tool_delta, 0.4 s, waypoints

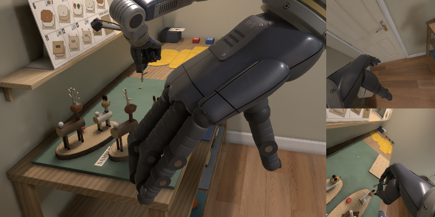R -71 339 918, 2 100 8, 26 -8 96, 0, tips 17 37 106, 19 53 108, 7 44 68, -10 41 60, -22 40 55. L 36 180 236, 0 100 0, 99 0 13, 96, tips 15 12 123, 21 -106 124, 4 -106 125, -13 -107 122, -28 -104 102. Base. Camera 565, -2 45 89, 100 3 0

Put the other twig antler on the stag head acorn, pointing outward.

R502435495500497541500t500502499i500497499m500500500r500500500l500499500 L500500500 B500500500
